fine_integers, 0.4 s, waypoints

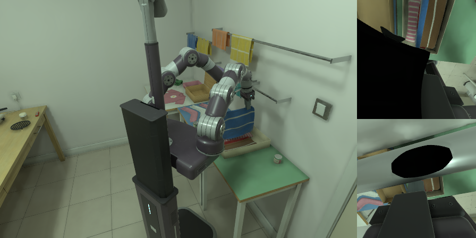R 617 -98 270, 16 -10 -98, -55 -84 0, 2. L 466 -6 266, 4 -4 -100, -54 -84 1, 2. Base. Camera -573 -630 927, 61 61 -50, 68 -73 -6
61715,-9848,27033,29490,-8845,2794,236,46635,-644,26605,29864,-8837,796,226,0,0,0

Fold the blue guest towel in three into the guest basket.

62025,-9220,28026,29513,-8713,2914,313,47026,-30,27575,29890,-8835,770,308,-4,4,4
